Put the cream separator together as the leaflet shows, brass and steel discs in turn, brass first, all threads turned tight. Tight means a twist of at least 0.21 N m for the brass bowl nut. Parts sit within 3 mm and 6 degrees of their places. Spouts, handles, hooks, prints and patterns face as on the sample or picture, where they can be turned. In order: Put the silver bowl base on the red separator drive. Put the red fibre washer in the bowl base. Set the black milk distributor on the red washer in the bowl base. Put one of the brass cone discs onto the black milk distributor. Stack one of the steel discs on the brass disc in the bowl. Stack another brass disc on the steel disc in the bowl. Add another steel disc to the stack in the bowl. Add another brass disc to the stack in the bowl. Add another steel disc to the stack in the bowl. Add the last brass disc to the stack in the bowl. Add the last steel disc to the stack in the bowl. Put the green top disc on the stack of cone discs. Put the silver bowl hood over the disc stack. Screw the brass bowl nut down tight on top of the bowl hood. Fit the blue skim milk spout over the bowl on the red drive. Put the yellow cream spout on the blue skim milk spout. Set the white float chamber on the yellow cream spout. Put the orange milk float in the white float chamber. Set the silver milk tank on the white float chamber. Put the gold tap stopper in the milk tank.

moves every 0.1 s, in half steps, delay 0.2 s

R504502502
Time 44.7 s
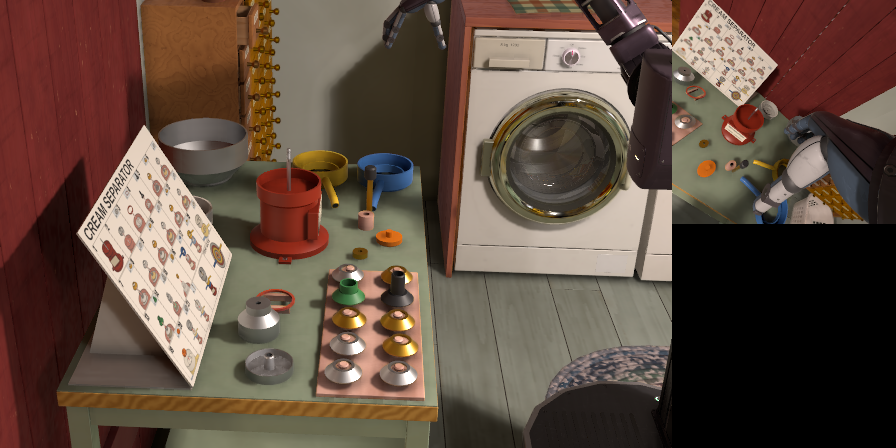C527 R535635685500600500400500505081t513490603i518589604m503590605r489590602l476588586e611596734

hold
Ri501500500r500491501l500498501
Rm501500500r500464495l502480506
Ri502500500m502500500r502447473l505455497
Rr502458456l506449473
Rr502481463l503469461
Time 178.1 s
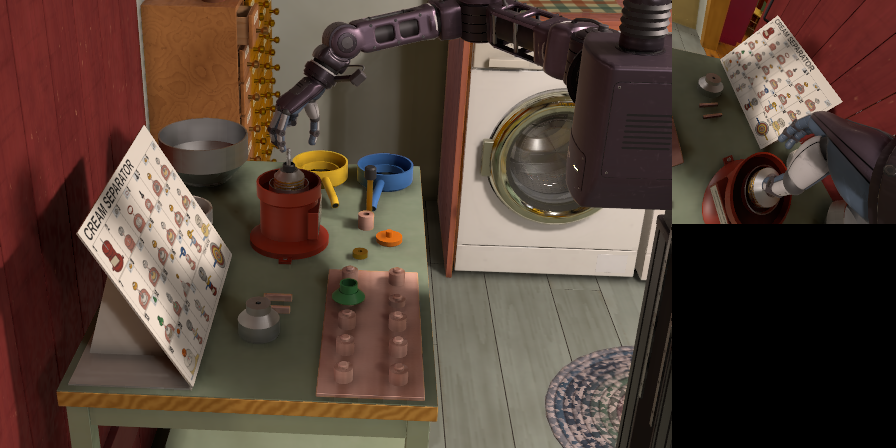C527 R482676659499600499411499454048t512509605i520570606m505569605r492534555l482533550e566622687

R542558413t500501500i500499500m500499500r500500501l500500501
R541558415500500500500m500501500l500500501
R541558415
R541556415t500499500
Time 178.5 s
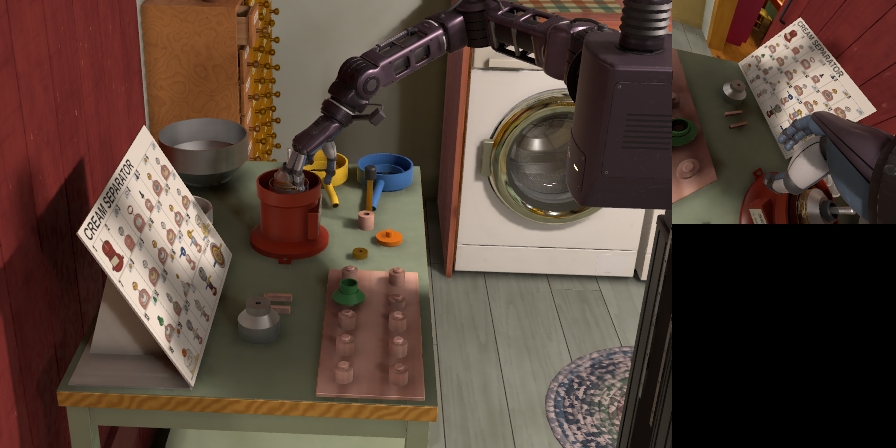C527 R491688642500600499411500454041t513513604i520567605m505565605r492534554l482533549e565624687

R541558415m500501500
R539556417
R537554421502500500500
R532542436
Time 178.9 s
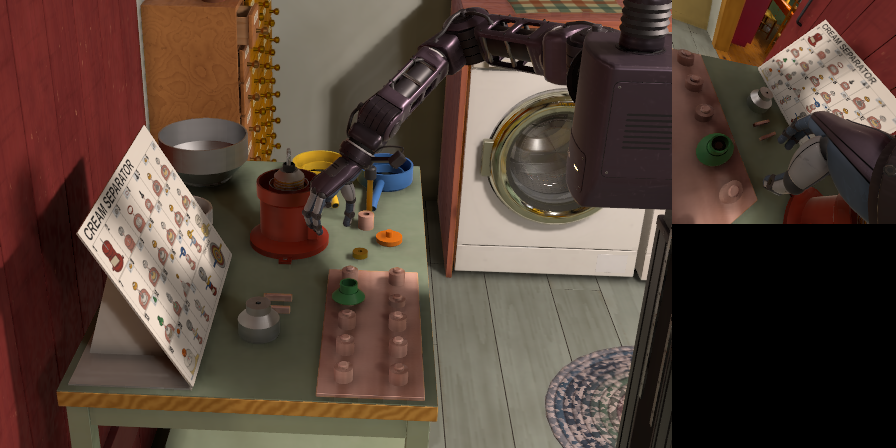C527 R499701624500600499411500454044t512511605i520567606m505567605r492534556l482533550e560632683

R522530454
R512514475
hold
hold
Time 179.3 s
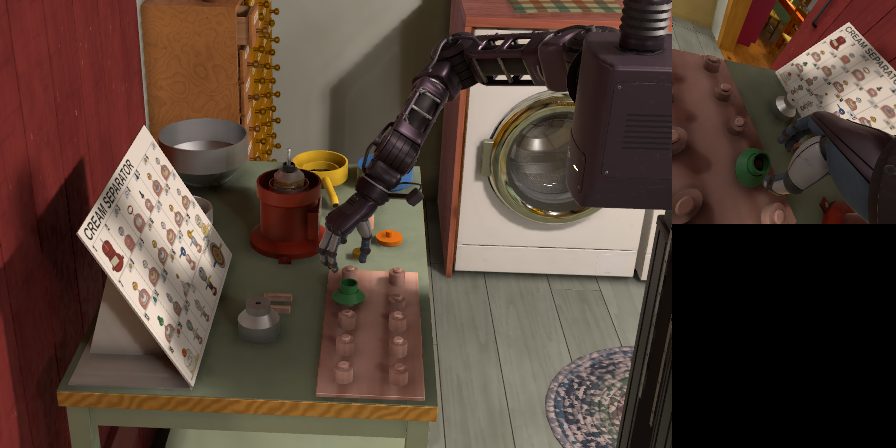C527 R505710611500600500411500454044t512511605i520567606m505568605r492534556l482533550e556641677

hold
hold
R500500500
R500502500
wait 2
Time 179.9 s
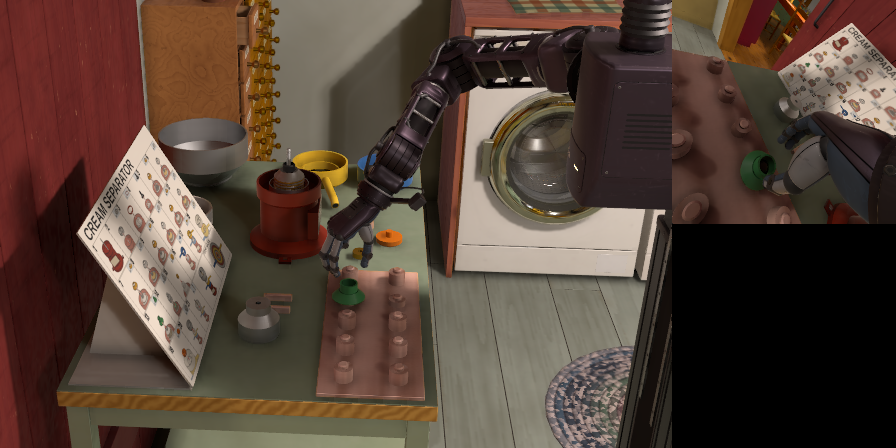C527 R506711610500600500411500454044t512511605i520567606m505568605r492534556l482533550e555642677

hold
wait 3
R502516498
R502534498
R500542498e497516492
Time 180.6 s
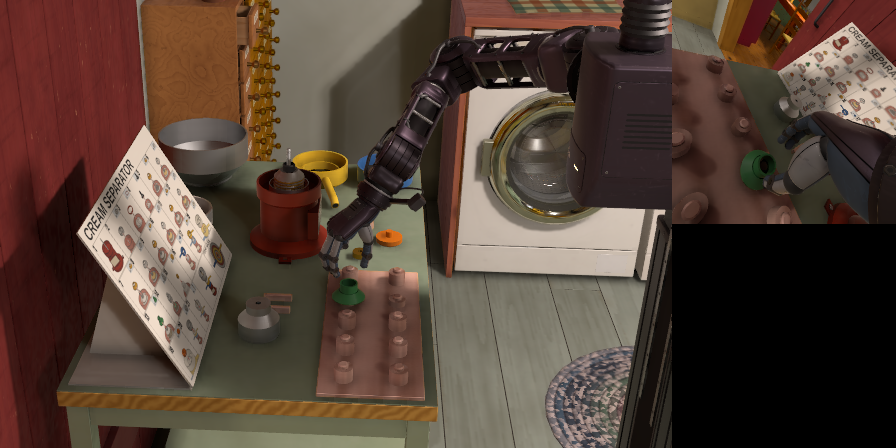C527 R506711610500600500411500454044t512511605i520567606m505568605r492534556l482533550e555642677

R500536498
R500522498
hold
hold
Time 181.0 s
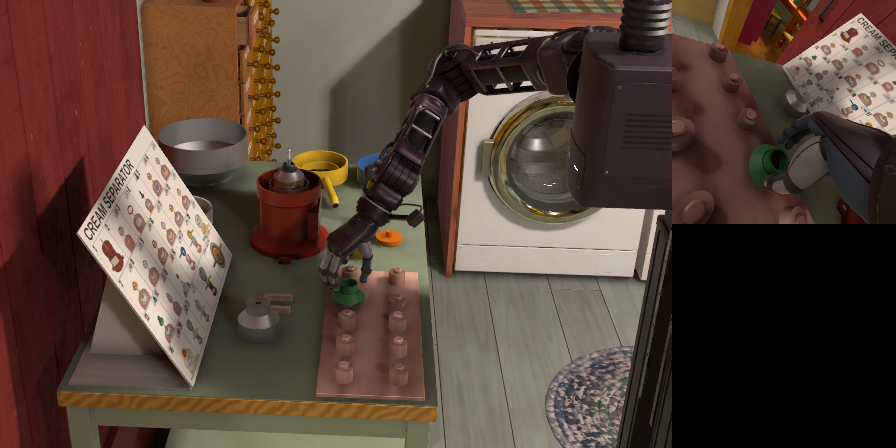C527 R506719610501600500411501454044t512511605i520567606m505568605r492534556l482533550e555645675

R502498498
Rt500506500i500494500m500494500
Rt500512500i500488500m500488500
Rt500512500i500488500m500488500
Rt500504499i500497499m500498499r500500499
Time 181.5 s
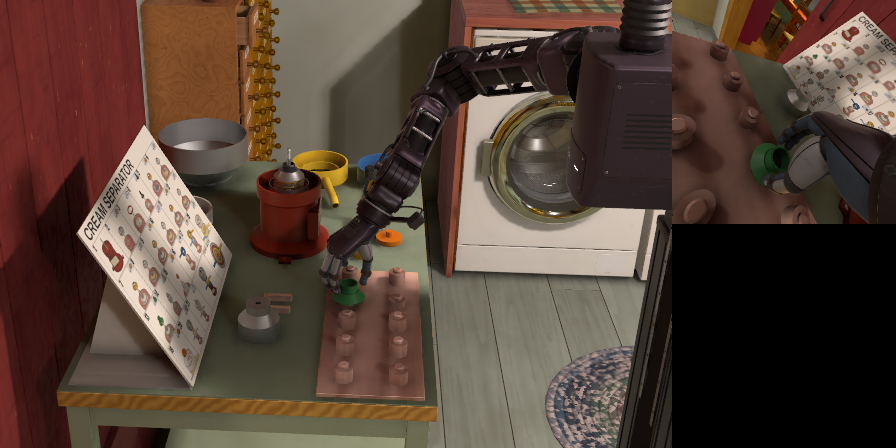C527 R506719610500600500411500454038t513514605i520564606m505564605r492534556l482533550e555646675

Rt501507498i499497499m500498499r500500497l500500498
Rt501509498l501500498
R500496498t501509498i499495499m500496499l501500498
R500478498t500507499r500500498l501500498
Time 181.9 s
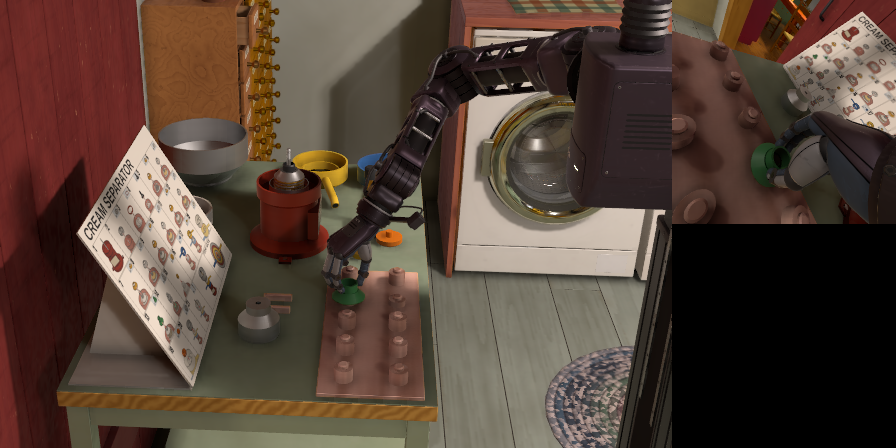C527 R506719610500600500411500454026t513520604i520558605m505559605r492534554l482533549e555646675

R500456502t500505499i500496499r500500498l500500498
R490436521r500500498l500500498
R480424542m500497499r499500498
R473426558l500501499
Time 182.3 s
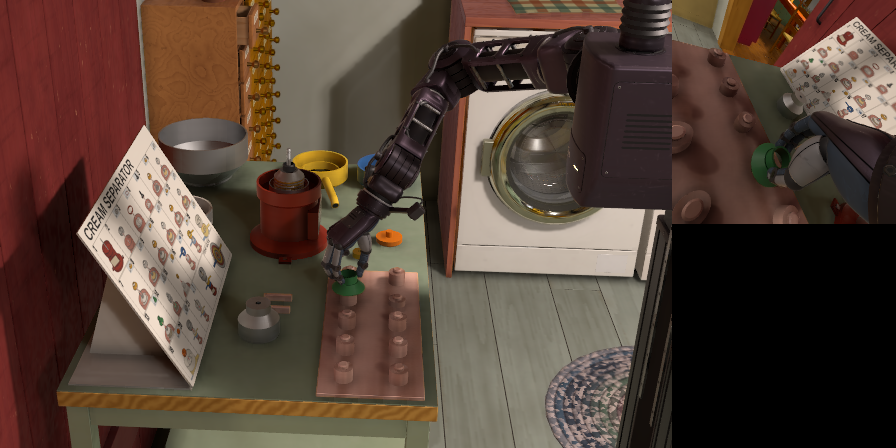C527 R506713611500600500411500453026t512520604i520558605m505558605r492534552l483533547e555644676

R468430570
R465434575
R463436575t501506499r500501499l500501499
R463438575
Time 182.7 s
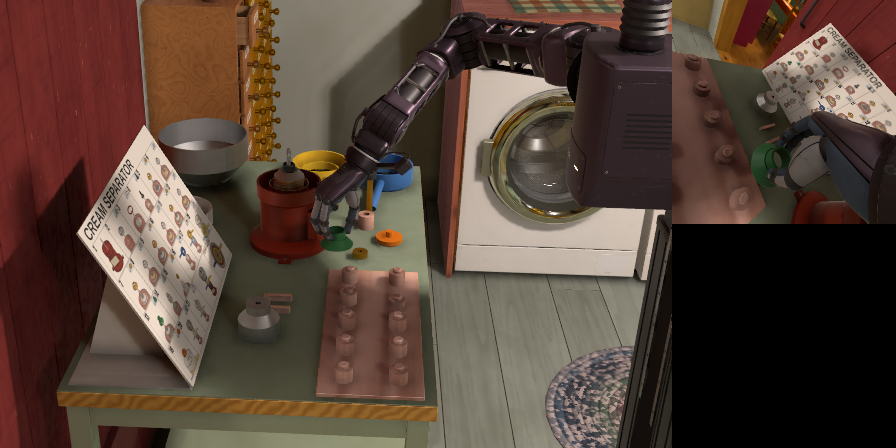C527 R499698624500600500411500454026t512520604i520557605m505558605r491534550l482534545e560632683

R463438575e521460516
R463438575
R463438577t501507498
R463440577t501507499
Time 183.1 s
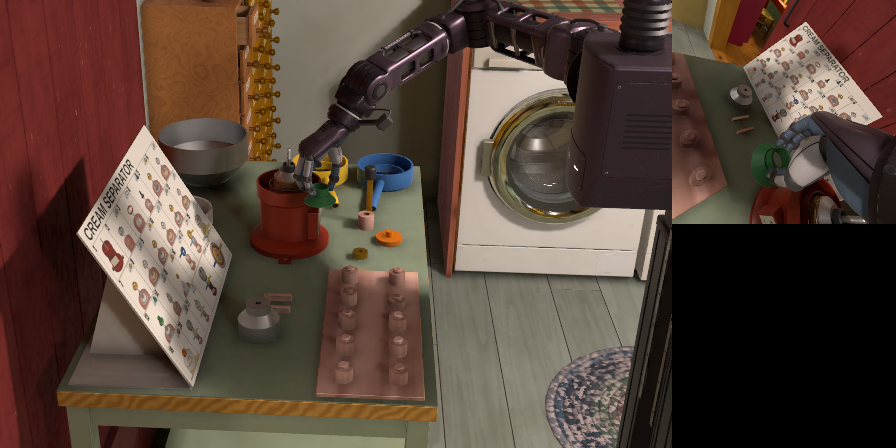C527 R492685640500600500411500454026t513520604i520557605m505558605r491535549l482535545e565623687

R461444579r500501499
R459458581t501508498i499496499m500496499l500500499
R459472579t501509498r500501499
R466494563r500501499
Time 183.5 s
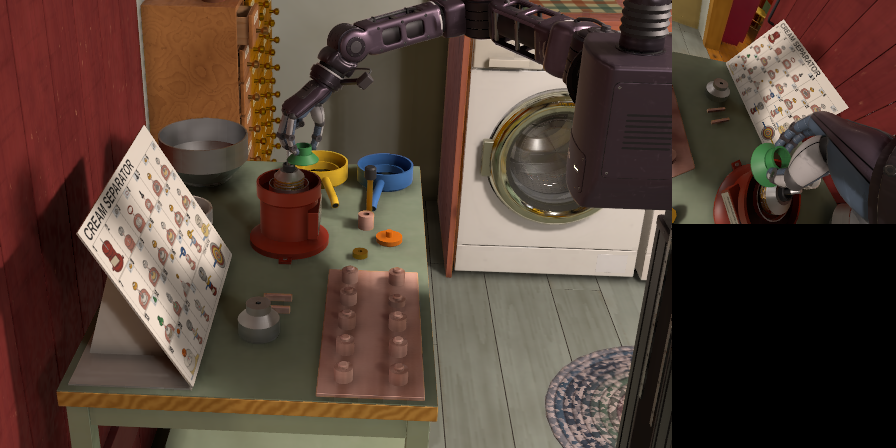C527 R483673658500600500411500454026t513520604i520557605m506558605r492535549l482535544e567620687

R478510544l500500499
R490512521r500500499
hold
Rt500505499i500497499m500497499
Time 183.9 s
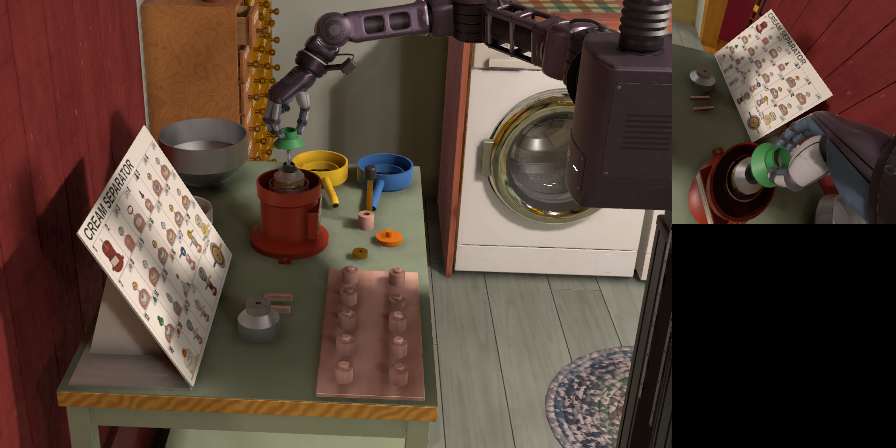C527 R477673670501600500411500454025t513520604i520558605m506558605r492536548l481535543e563621685

Rr500500501l501500501
hold
Rt500506499r500499501
hold
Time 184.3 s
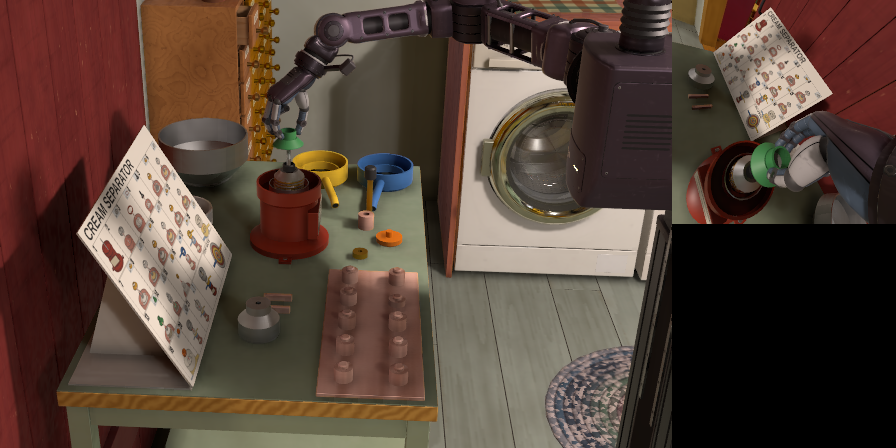C527 R477673670500600500411500454026t513520604i520557605m506558605r492536548l482535543e562622685

hold
hold
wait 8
R502514496
R504532496502500500500
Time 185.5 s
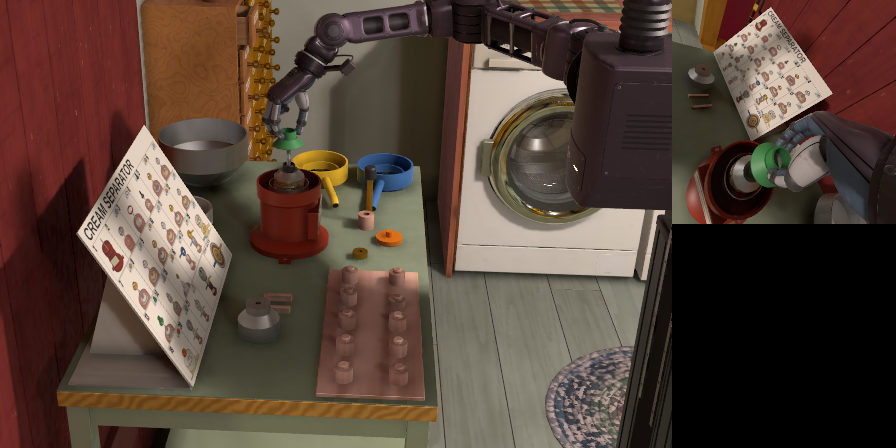C527 R477673670500600500411500454026t512520604i520557605m506558605r492535548l482535544e562622685

R504548496
R502554498e492514495
R500544498e496514496
R502530498e500514498
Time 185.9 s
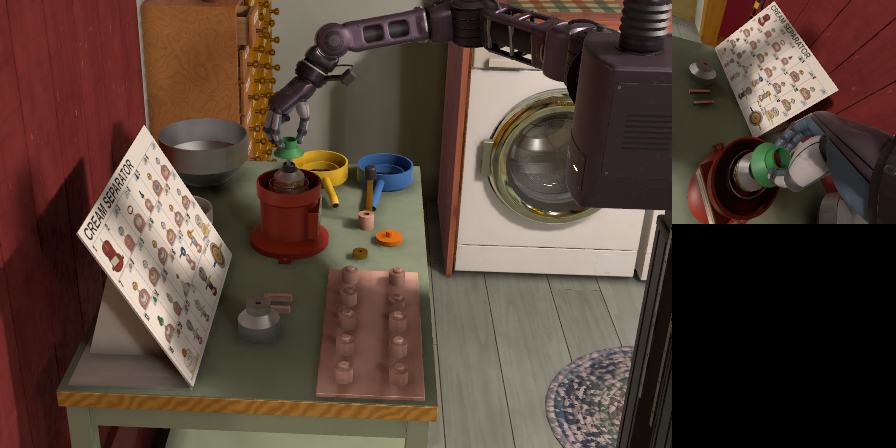C527 R477679670500600501411501453026t512520604i520557605m506558605r492535548l482535544e562624685

R502522498t502506499i499498500m499497499r500500501l500500501e500512498
R502516498
R502512496
hold
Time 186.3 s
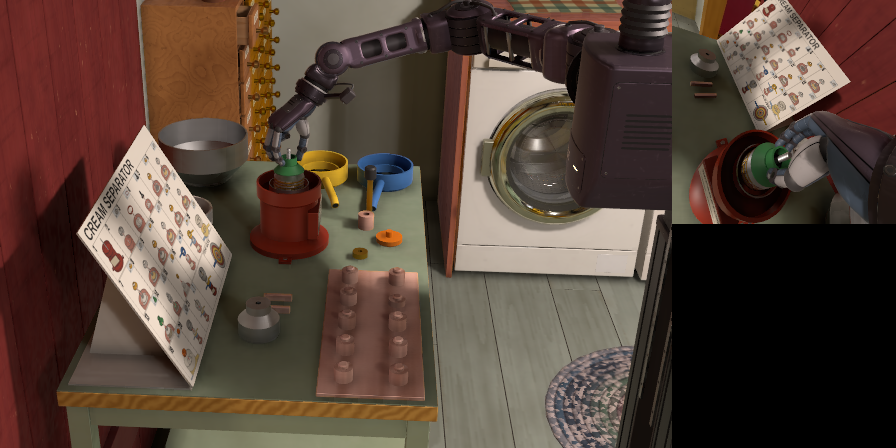C527 R477687670500600501411501454026t512520604i520558605m505558605r492535549l482535544e561626684

hold
hold
Rt500503500i500498500m500499500
R502494498t501500500i501500500m500499500
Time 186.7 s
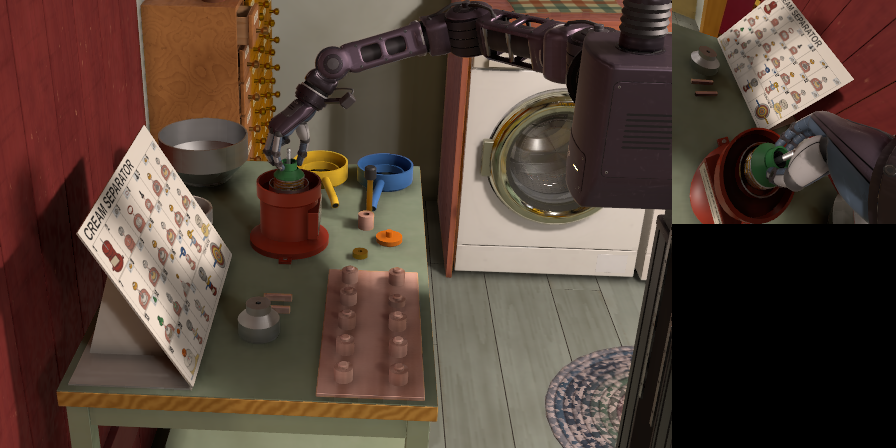C527 R477689670500600501411501454026t514520604i520558605m505558605r492535549l482535545e561627684

R503476494t500498500i500502500m500502500
R504462482t500496500i500505500m500504500
R507472446t500490500i499511500m500511500r500500501l500500501
R510494412t499489500i500512500m500512500r500500502l500498502
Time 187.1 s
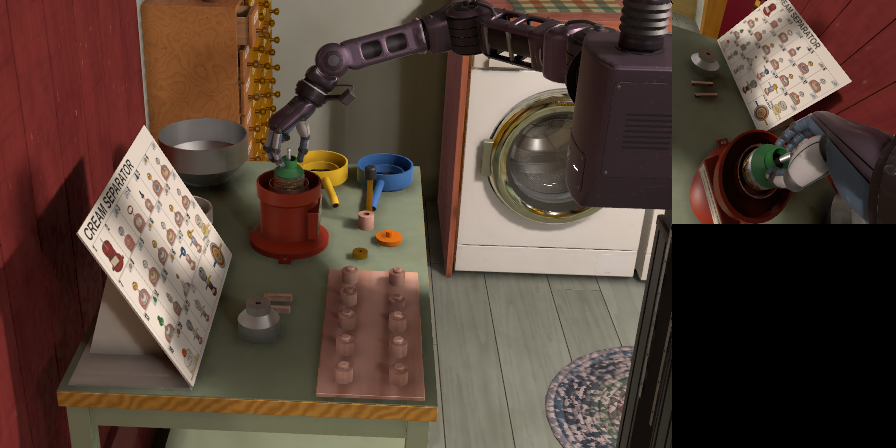C527 R477686669500600501411501454029t514518604i520559605m505559605r492535549l482535545e561626684

R505512394r500500503l500499503e481488488
R499522390l500500502
R493528389l500500502
R491534391r500500502
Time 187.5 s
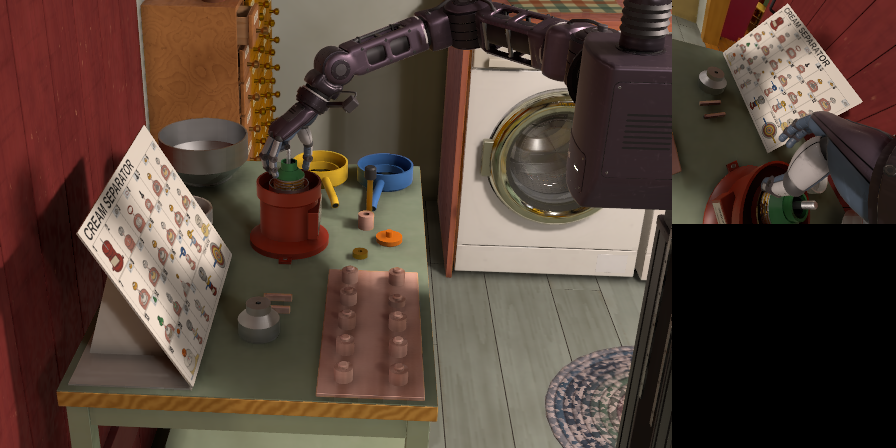C527 R478685652500600501411501454052t513507605i520572606m505571605r492535552l482533547e560623683

R489536395
R487536396l501500501e448514449
R485536396r500499501e449518443
R483536396e447524435
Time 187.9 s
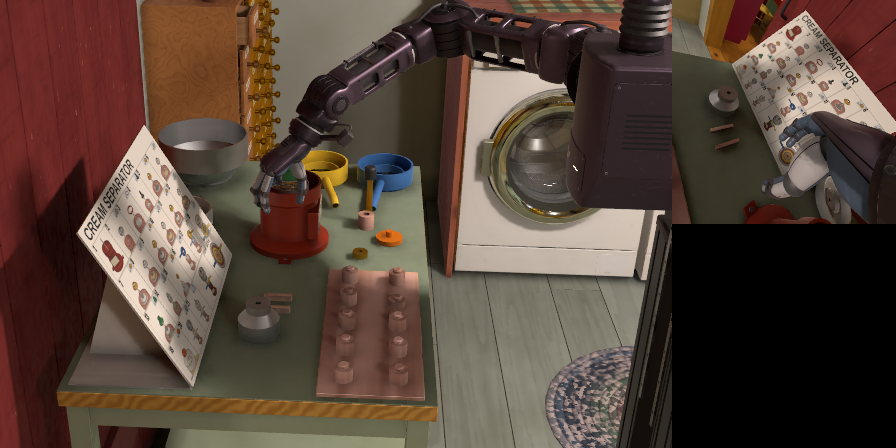C527 R476693629501600501412501453053t513506604i520572605m505572605r492535554l482533549e550625676

R483538396498500502500l500500501e452528432
R483538398r500499501
R485536398
R488534403500500500500
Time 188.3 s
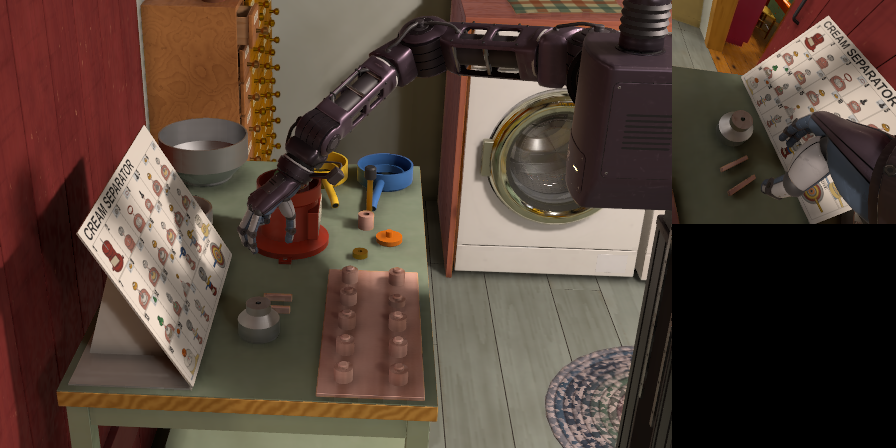C527 R472701608500600500412500453053t512506604i520572605m505572605r492534555l482533550e539629662

R491528421
R493518441
R499508470
R501502490
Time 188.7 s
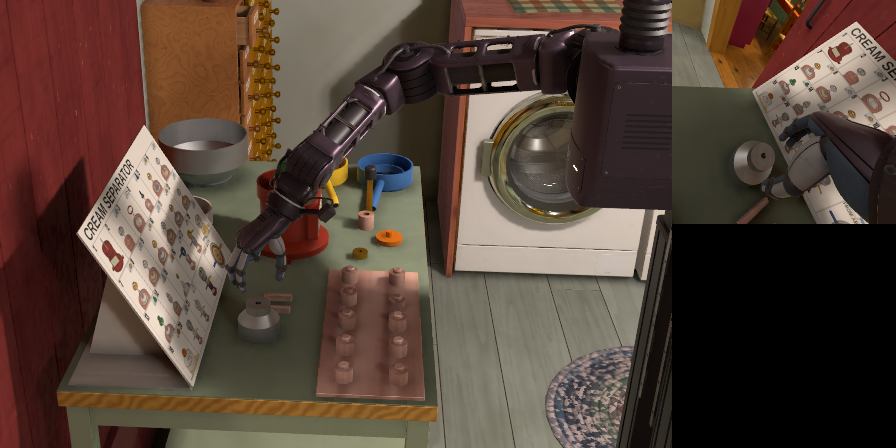C527 R469708590501600500412501453053t513506604i520572605m505572605r492533556l482533550e532636647

hold
hold
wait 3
R502516500
R502532500
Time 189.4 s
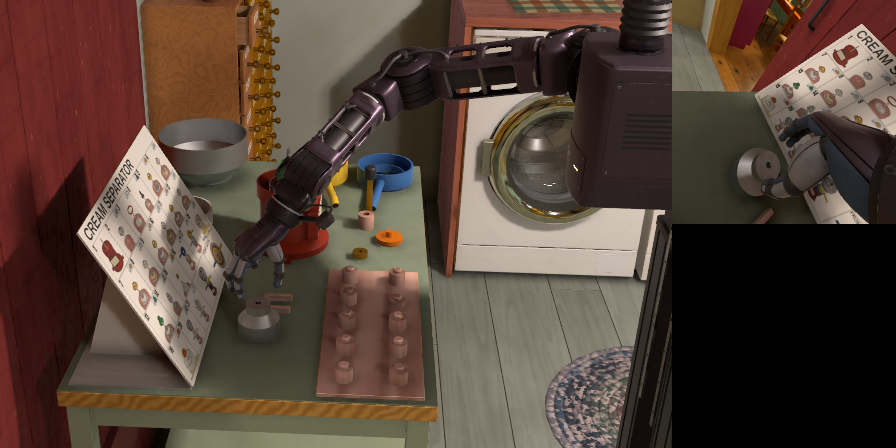C527 R468708587500600500412500453053t513506604i520572605m505572605r492533556l482533550e531638644

R500540500e501520486
R500536500e501516488
R502520498
R502506498
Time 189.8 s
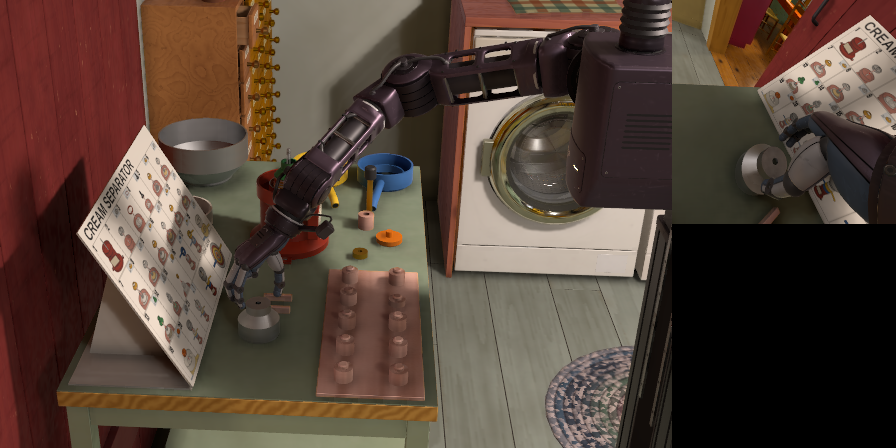C527 R468714588501600500411500453053t513506604i520572605m505572605r492533556l482533550e531641642

hold
hold
Rt500506500i500495500m501494500
Rt500512500i500489500m501488500
Rt500511500i500489500m500489500
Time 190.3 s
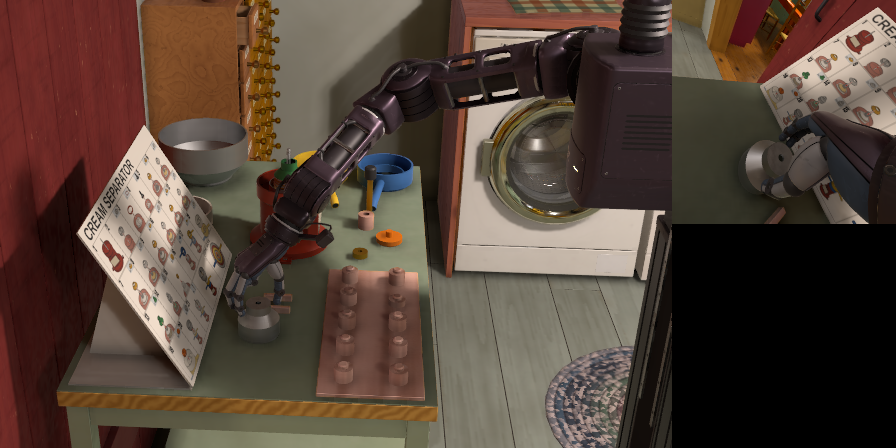C527 R468717588500600500412500453053t513506604i520572605m505572605r492533556l482533550e531642641

Rt500504500i500498500m500499500
Rt501508499i499499499m500498499r500500498l500500498
Rt501514497i499496499m500495498
R502496498i499494499r500500497l501500498
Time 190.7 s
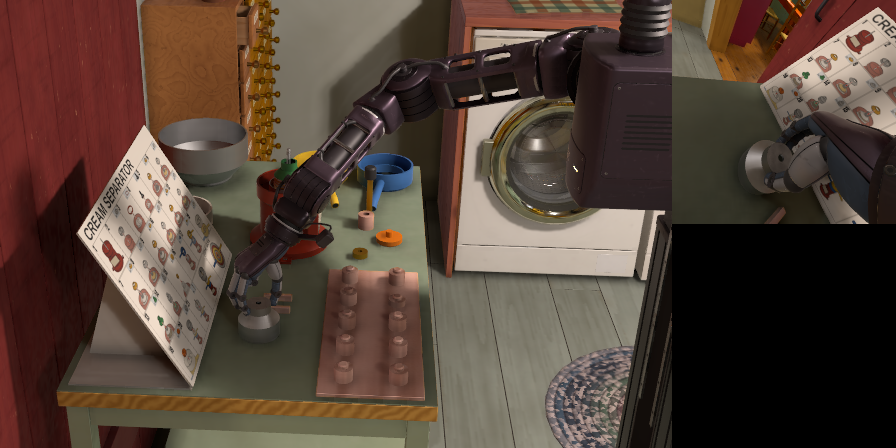C527 R468717588500600500412500453037t512514605i520564606m505563605r492533556l482533550e531642641

R502478502t500514497i500491499m500491498l501500498
R503454512r500500498
R507436537r500500498l500500498
R511428563m499492498r500500498l500500498
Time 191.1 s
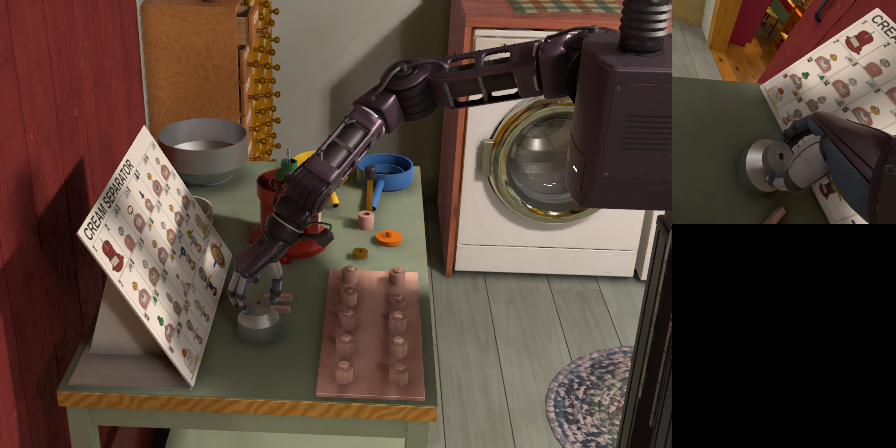C527 R468715588500600500412500453035t513516604i520564605m506564605r492533553l483533548e531641642

R511428579
R511428583t501515497r500500498l500500498e528446569
R511432583e536448567
R513434583e537456561
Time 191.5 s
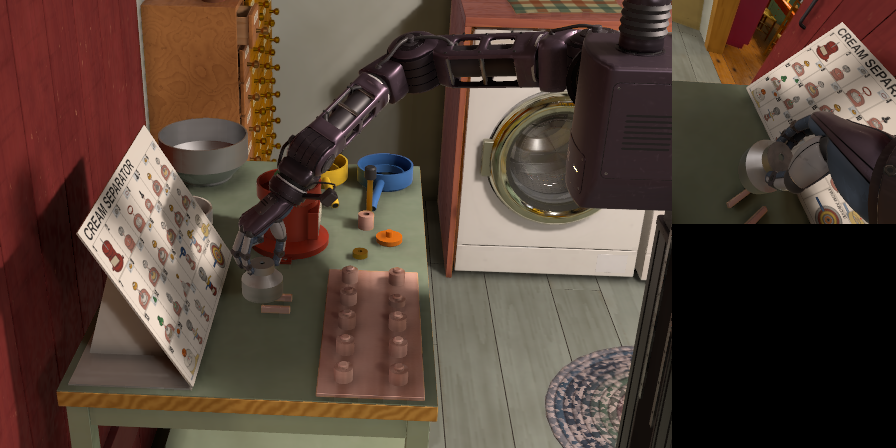C527 R470701600500600500411500454035t512516604i520563605m505563605r492533551l482533545e535632655

R513436587r500501499l500501499
R512434589
R513434587
R513434585
